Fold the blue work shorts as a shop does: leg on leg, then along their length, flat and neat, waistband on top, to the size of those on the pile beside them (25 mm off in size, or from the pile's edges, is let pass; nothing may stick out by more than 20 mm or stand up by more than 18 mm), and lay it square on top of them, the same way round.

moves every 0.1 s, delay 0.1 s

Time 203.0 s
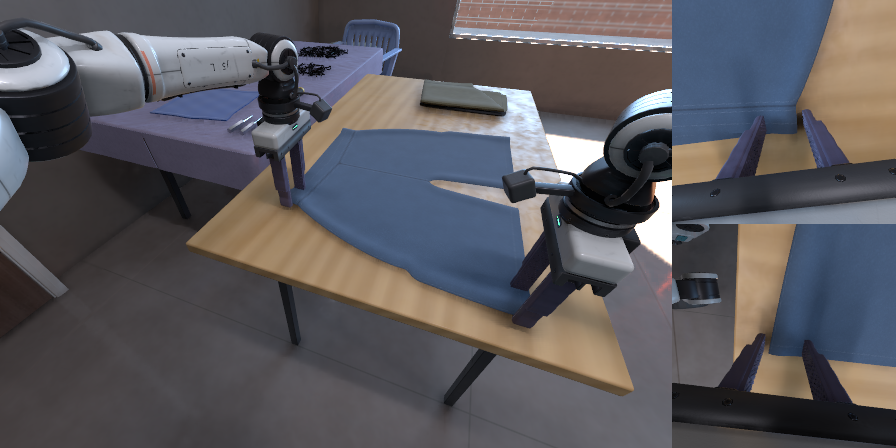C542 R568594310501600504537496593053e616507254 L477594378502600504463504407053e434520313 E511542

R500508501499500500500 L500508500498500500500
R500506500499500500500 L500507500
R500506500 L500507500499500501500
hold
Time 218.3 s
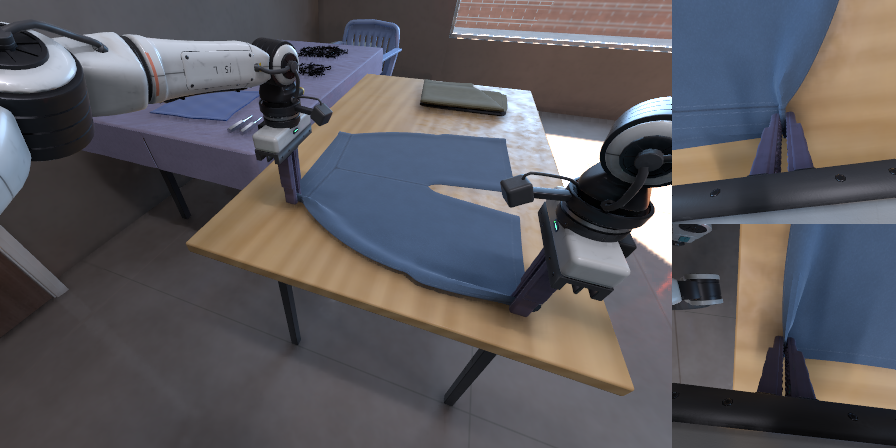C542 R567595310500600503537497593004e616508254 L477595377502600502463503407008e434519313 E511542

R498490492501500499500 L496493492
R497489491501500499500 L496493491502500499500
R496489491502500499500 L495493490502500499500
R496488490502500499500 L494493488502500499490
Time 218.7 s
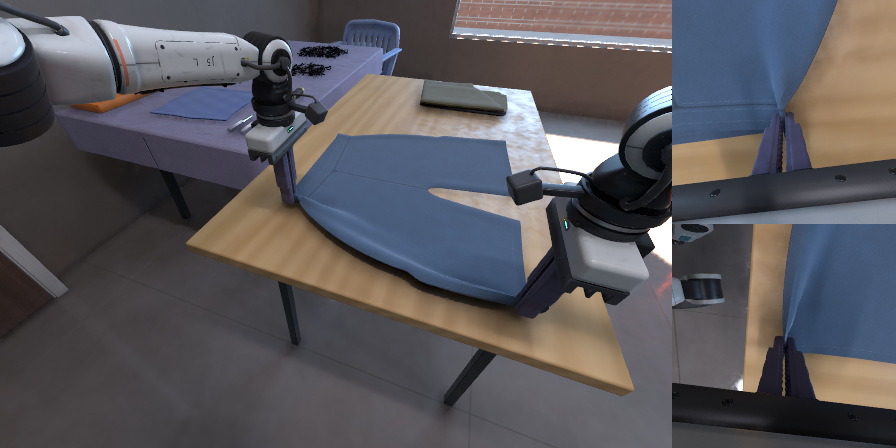C542 R566591306502600505537494593004e617506251 L475593373502600506463506407006e428515311 E511542

R496487489502500499500 L495493487
R496485488e500490491 L494493486502500499500
R496485487501500499500 L493493484502500499500
R494485485501500499500 L492493481502500499500
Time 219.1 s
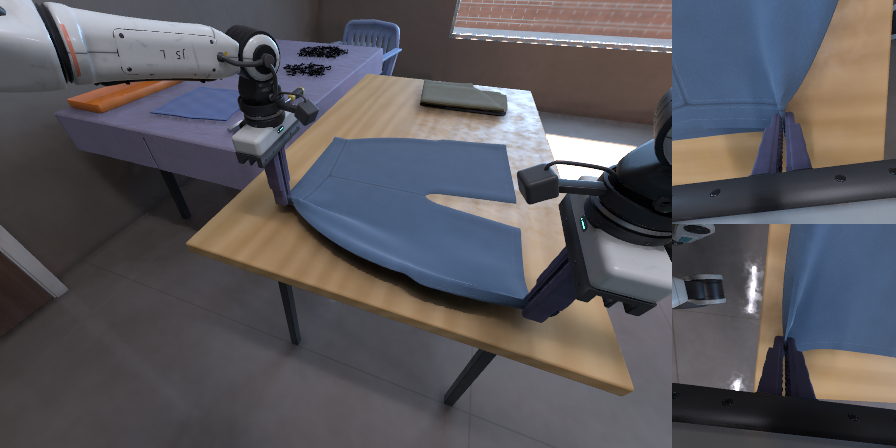C542 R564585302503600509537491593004e618503247 L473590368504600509463510408006e419511307 E511542

R494484485501500499500 L492493479502500499500
R494483484501500500500 L491493478503500499500
R494483483501500500500 L491494478503500499500
R494484484501500499500 L491494478502500499500
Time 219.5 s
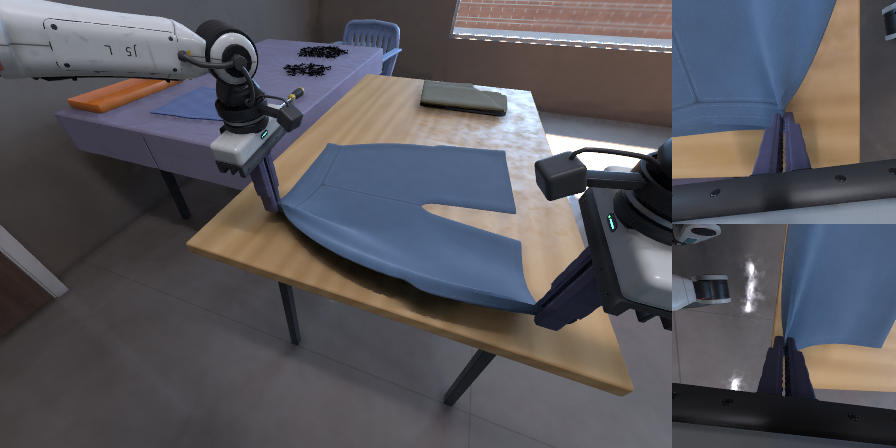C542 R562578295504599511537488592004e618500243 L469587359506599513463514408005e409507302 E511542

R494484485501500499500 L491494479501500499500
R494484486501500499500 L492494480501500500500
R495484486 L493494481501500500500e487494487
R495485487501500500500e498492490 L493494482
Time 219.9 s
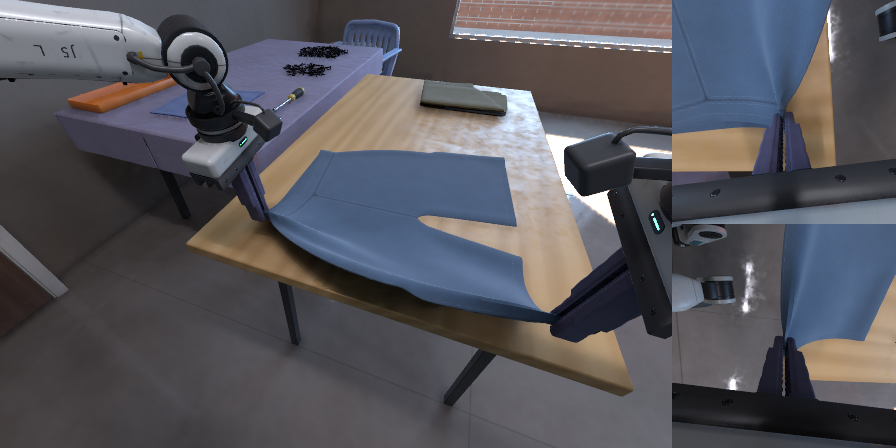C542 R559571289505599513537486592004e618497239 L466584350507598516463518409005e400506296 E511542

R495485488e498492490 L493494483501499500500
R495486489e498493492 L493495484
R496487489500500499500 L494495486500500500500
R497488490501500499500 L495495487
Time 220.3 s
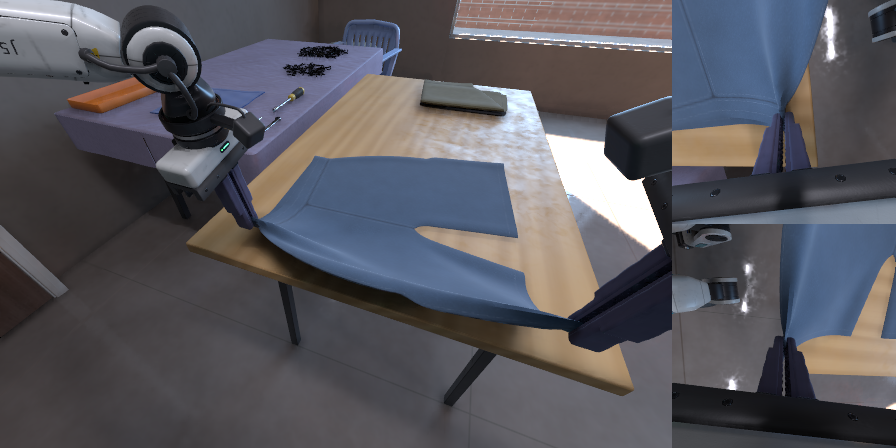C542 R557564283505599515537484592004e618493235 L462581342507598518464520409005e394504291 E511542

R497489491 L495496487501500500500
R497490492 L495497489
R497491493500500500500 L496497491
hold
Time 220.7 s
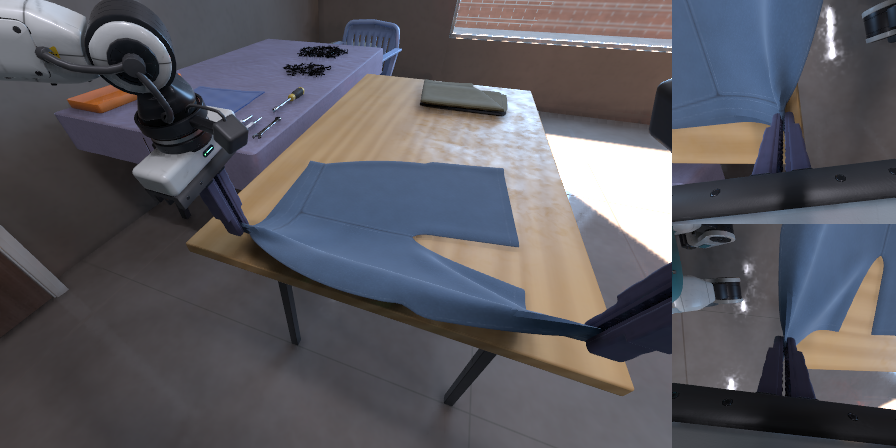C542 R556559279506599516537483592004e617491232 L460579337507598519464521409005e390504287 E511542

hold
L500500500
hold
hold
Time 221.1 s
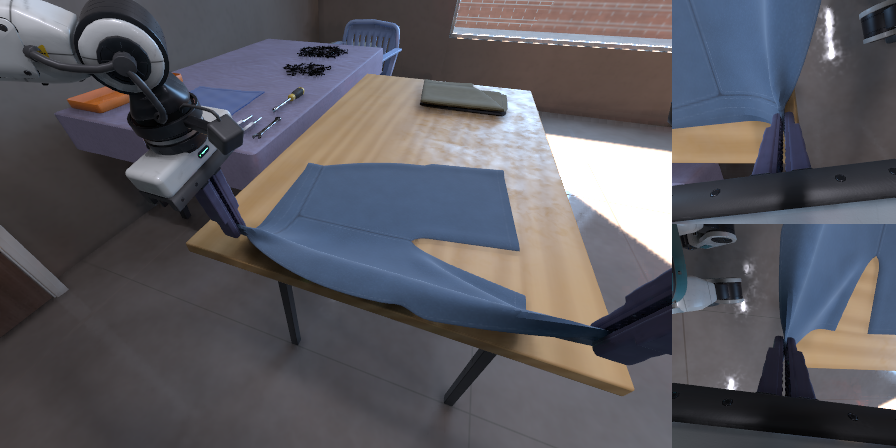C542 R555557278506599516537483591004e617491231 L460579335507598519464520409005e389504286 E511542

hold
R502494505 L500496503
R504488511499500500500 L502492507499500500500
R505485515 L503490509498500501500
R506484517499500501500 L503489510498500501500
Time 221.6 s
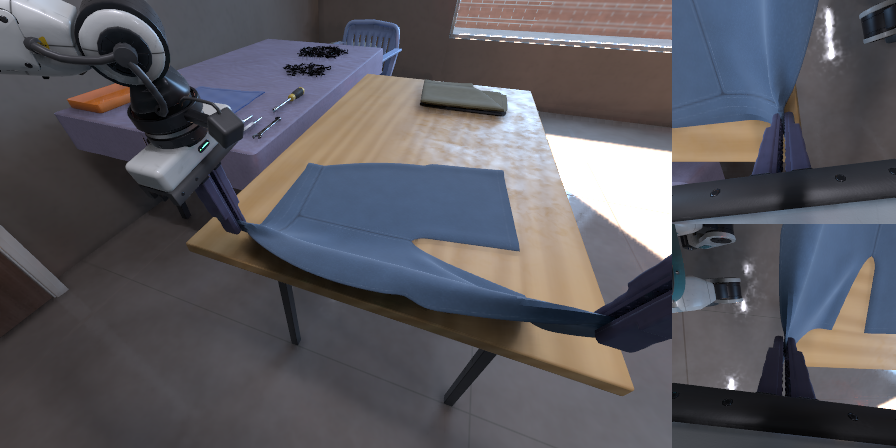C542 R556555280506599515537483592004e616491232 L460577336507598518464520409005e390504287 E511542

R507483520498500501500 L504488511498500501500
R508483522e493495507 L504488513498500501500
R509483524499500500500 L505489515497500501500
R509483525499500500500 L505488515497500501500
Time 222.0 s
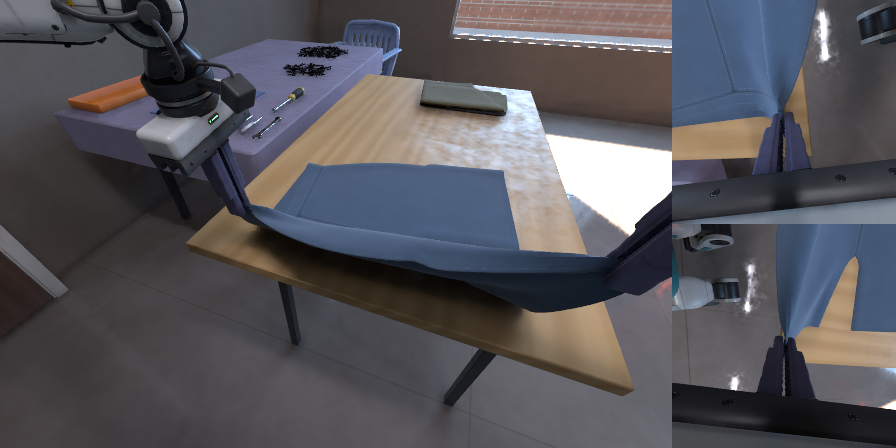C542 R559548289505599512537487592004e615490235 L462572341506599514463516408005e395501290 E511542

R509485526498500500500 L505489516498500501500
R510487527498500501500 L506491518498500501500
R510490529498500501500 L506491519497500501500
R510492529 L506492519497500502500e523495510
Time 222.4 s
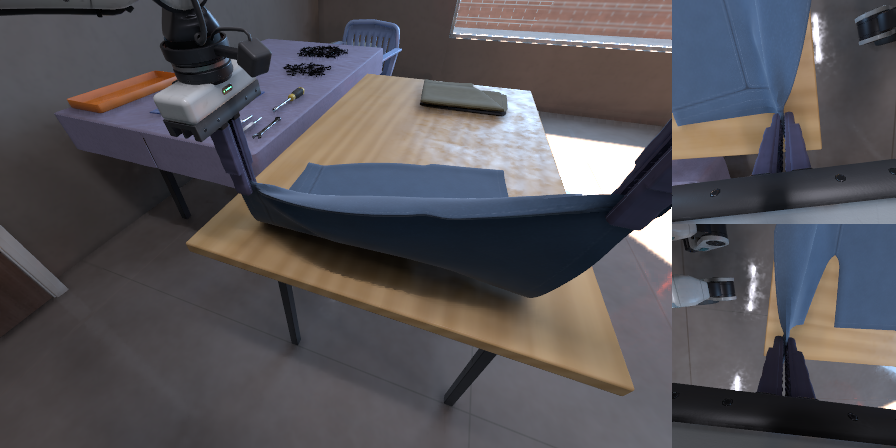C542 R563541301504600509537490592004e611489241 L464567348505599510463511408005e403500295 E511542

R510493529498500500500 L506493519498500502500
R511493528498500501500e487498517 L506493518498500501500
R510494528498500501500 L507495518498500501500
R509495526 L506496518498500501500
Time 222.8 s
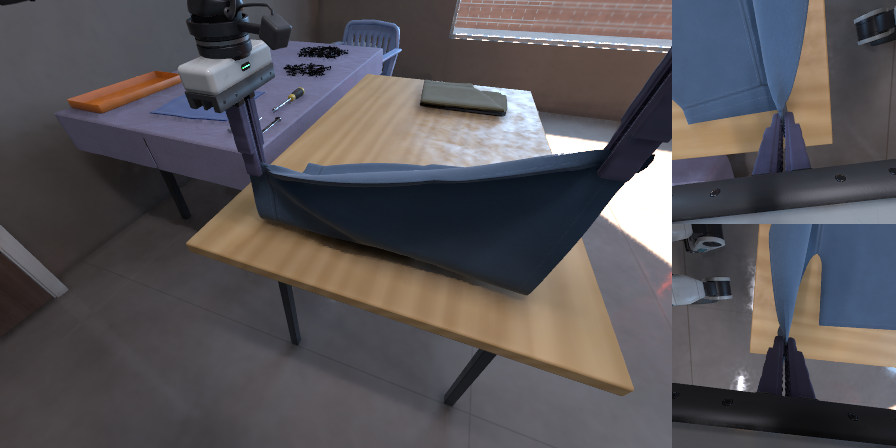C542 R568537313502600505537494593004e606489249 L467564357503600505463505407005e413499300 E511542

R509497525499500500500 L506496517498500501500
R509498523499500500500 L505497516498500501500
R507498521499500501500 L505498515498500502500
R506499517 L504499512
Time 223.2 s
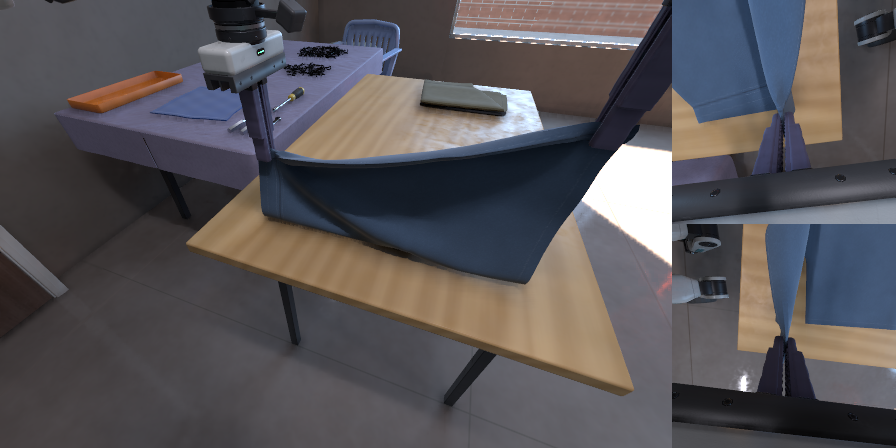C542 R572536325501600502537497593004e600490257 L470562364501600501463502407005e423501304 E511542

R503500509 L502499507
R501499503500500499500
R500499500
hold
